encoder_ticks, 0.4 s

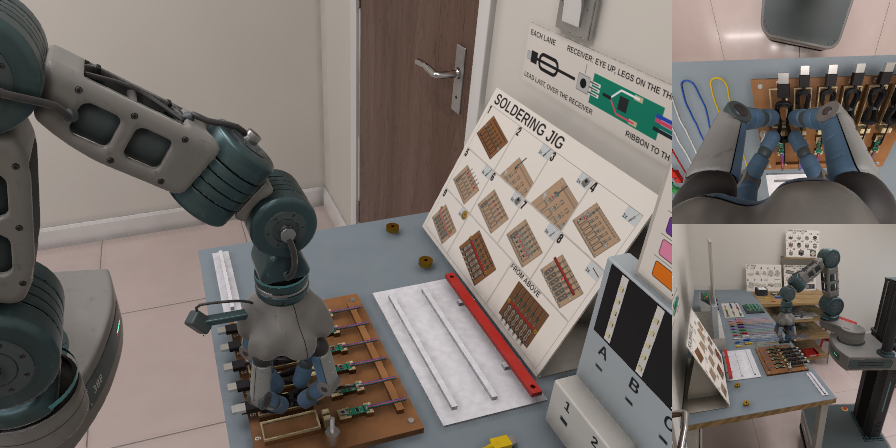R joints 54 -69 5 132 -1 43 -40, 427 -64 877, 0 1 -100, 57 82 1, 25, tips 0 -22 156, 21 0 156, 0 22 156, -21 0 156. Torso joints 552. Base. Camera 454 -601 1459, 5 84 -53, 100 -7 -2
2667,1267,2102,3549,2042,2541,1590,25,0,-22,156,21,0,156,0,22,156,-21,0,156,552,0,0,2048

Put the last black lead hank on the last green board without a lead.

2676,1267,2127,3572,2048,2493,1558,10,0,-15,153,11,0,151,0,11,151,-10,0,151,552,0,0,2048
